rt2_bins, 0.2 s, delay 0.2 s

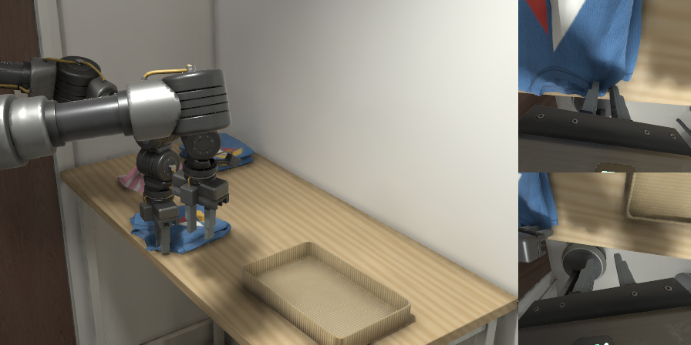R 517 -228 142, 0 6 -100, 36 -93 -5, 35. L 520 -40 17, -1 0 -100, -13 -99 0, 21. Base. Camera -137 -1405 867, 51 76 -41, 83 -56 0

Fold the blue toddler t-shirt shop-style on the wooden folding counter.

0 128 128 128 128 128 128 175 128 127 129 128 128 128 218 128 128 128
